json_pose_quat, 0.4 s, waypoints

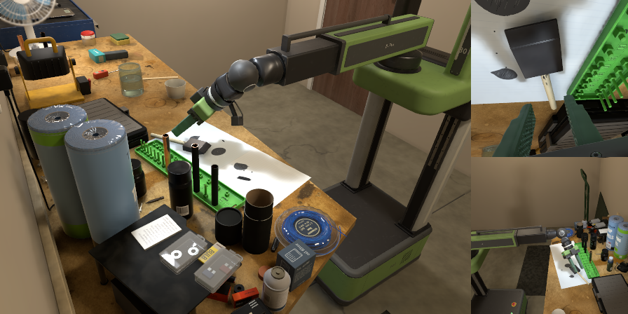R 841 -90 59, 40 -56 -72, 81 58 0, 39. Camera 1192 719 572, -45 -68 -57, -85 53 3
{"arm": {"position": [0.841, -0.090, 0.059], "rotation": [0.331, 0.423, 0.826, -0.172], "gripper": 0.039}}

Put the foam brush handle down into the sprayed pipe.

{"arm": {"position": [0.841, -0.090, 0.046], "rotation": [0.338, 0.421, 0.823, -0.175]}}
